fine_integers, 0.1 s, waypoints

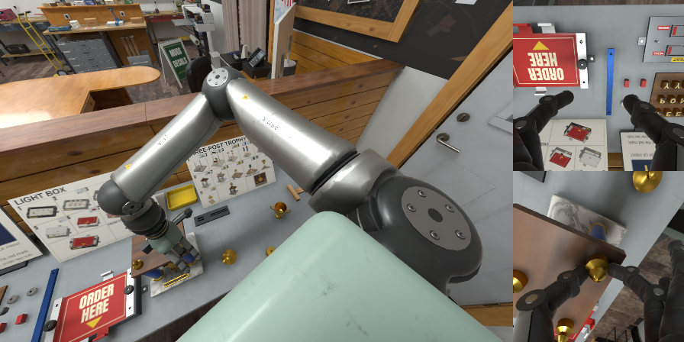R 424 40 195, -1 1 -100, -97 -25 0, 18, tips 0 -20 144, 23 80 144, 0 16 146, -23 78 145. L 514 500 261, -1 0 -100, 33 94 0, 55, tips 0 37 145, 23 -102 129, 0 -36 147, -23 -103 129. Base. Camera 118 -45 786, 51 -42 -75, -63 -77 1
42395,3990,19470,-24824,19212,138,1829,0,-1973,14422,2303,8039,14449,0,1626,14598,-2303,7843,14494,51412,49990,26147,-5306,-30915,49,5540,0,3727,14450,2303,-10212,12928,0,-3583,14669,-2303,-10300,12863,0,0,0

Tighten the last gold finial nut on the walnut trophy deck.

42386,3653,19584,-21148,23253,101,337,0,1118,12819,2303,8074,14445,0,-2625,11707,-2303,7800,14513,51353,49928,26195,-5302,-30918,36,5572,0,3771,14455,2303,-10140,12977,0,-3631,14672,-2303,-10241,12895,22,18,4
